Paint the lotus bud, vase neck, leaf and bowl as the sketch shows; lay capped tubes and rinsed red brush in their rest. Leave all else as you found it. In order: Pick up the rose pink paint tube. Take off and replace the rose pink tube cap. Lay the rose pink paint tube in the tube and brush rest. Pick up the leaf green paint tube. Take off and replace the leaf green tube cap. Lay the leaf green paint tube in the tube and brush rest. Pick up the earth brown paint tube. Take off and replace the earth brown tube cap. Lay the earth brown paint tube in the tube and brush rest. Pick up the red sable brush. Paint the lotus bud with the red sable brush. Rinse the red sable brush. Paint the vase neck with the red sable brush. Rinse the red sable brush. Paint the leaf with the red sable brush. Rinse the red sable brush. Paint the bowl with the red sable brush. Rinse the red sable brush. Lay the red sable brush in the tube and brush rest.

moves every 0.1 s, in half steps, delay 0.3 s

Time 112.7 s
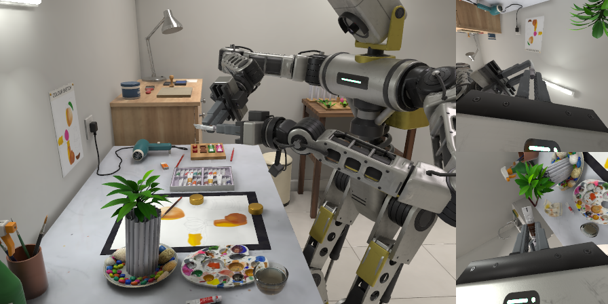C521 R488564460451550429538586535014e503535570 L496562454420510560439484422011e602573387

R505500494
R508498494
hold
hold
R504500498
hold
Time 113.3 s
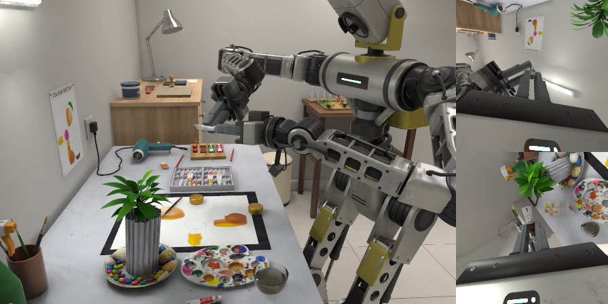C521 R489564459451550429538586535014e502535568 L497562454420510560440484422011e602573387

R503500500
R496500505
R487502510
R475502518
R472504521
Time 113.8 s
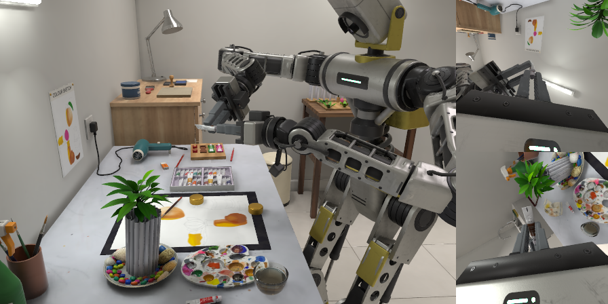C521 R489564459451550429538586535014e502535569 L497562454420510560439484422011e602573387

R483502514
hold
hold
hold
hold
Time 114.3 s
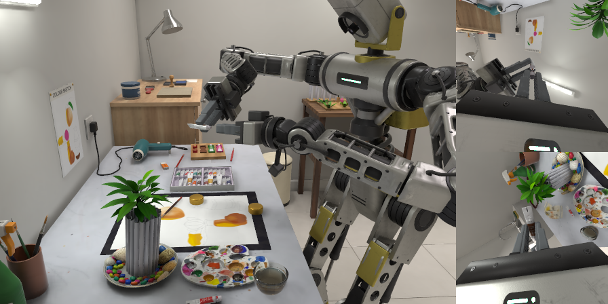C521 R484564462451550429538586535014e504535573 L496562454420510560439484422011e602573387

R508500494499498502500
R516498487
R519498487500498500500
R517498489
R511498493
hold
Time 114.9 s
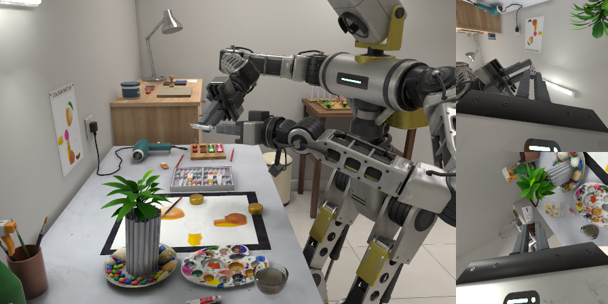C521 R487564460452550428537586535014e503535571 L496562454420510560440484422011e602573387

hold
R500500500
R503500497
R505500494
R508500494
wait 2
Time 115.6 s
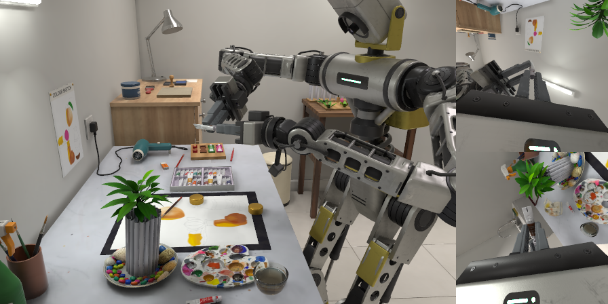C521 R489564459452550428537586535014e502535569 L496562454420510560439484422011e602573387

hold
R503500497
R507500495 L500500500493500505500
R504500495505500497500 L500500500463504529500
R504500498509498492500 L499500502432508553500
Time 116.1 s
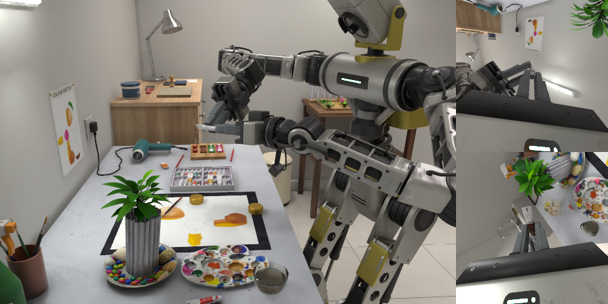C521 R490564458452550428537586535014e502535569 L496562454420510560439484422011e602573387

R503500500512498492500e502472491 L499500502416510563500e497468487
R504498498513496490500 L499500502412512564500
R503498497512498489500 L500498500413512566500
R503500500511498491508 L499500502413510566500
R503500500512498492500 L499500502413510566500e493462489
